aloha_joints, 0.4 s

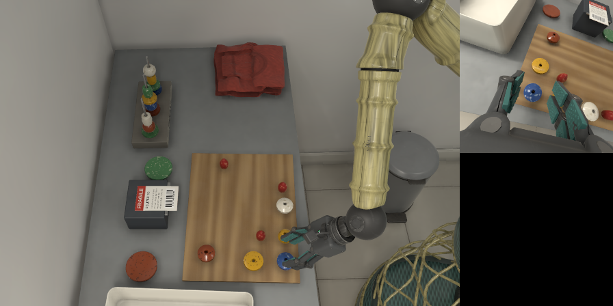R joints 129 7 55 125 -115 -56 117, 619 132 95, 60 11 -79, 18 -98 0, 56. Torso joints 584. Base. Camera 688 595 1234, 10 -54 -84, -98 -18 -1
[2.249, 0.129, 0.953, 2.189, -2.011, -0.974, 2.040, 0.50, 0.584, 0.000, 0.000, 0.000]

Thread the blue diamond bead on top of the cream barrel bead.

[2.213, 0.115, 0.930, 2.172, -2.057, -0.971, 2.063, 0.50, 0.584, 0.000, 0.000, 0.000]
